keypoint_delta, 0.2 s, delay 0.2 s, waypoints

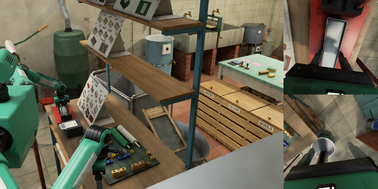R -159 771 811, 0 100 0, 5 0 -100, 110. L -627 1062 1881, 0 100 -1, -90 0 -43, 53. Base. Camera 1957, 0 44 90, 100 0 0

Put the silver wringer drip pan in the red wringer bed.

R500500500500500500500500500 L502500500485499496507501504 B500500500
